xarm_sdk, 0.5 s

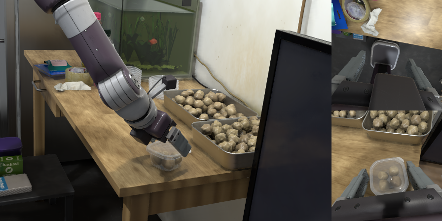R 568 -482 57, 68 29 -68, 39 -92 0, 86. L 448 40 233, 0 0 -100, 0 -100 0, 94. Camera 138 -1291 454, 43 84 -33, 90 -43 9
right.set_servo_cartesian([568.4, -482.1, 57.3, 179.8, -47.2, 23.3])
right.set_gripper_position(778)
left.set_servo_cartesian([448.0, 40.1, 232.8, -179.9, 0.1, 0.0])
left.set_gripper_position(850)

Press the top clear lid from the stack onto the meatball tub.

right.set_servo_cartesian([568.3, -482.0, 45.8, 179.6, -47.2, 23.5])
right.set_gripper_position(689)
left.set_servo_cartesian([447.6, 40.5, 232.9, -179.9, 0.1, 0.0])
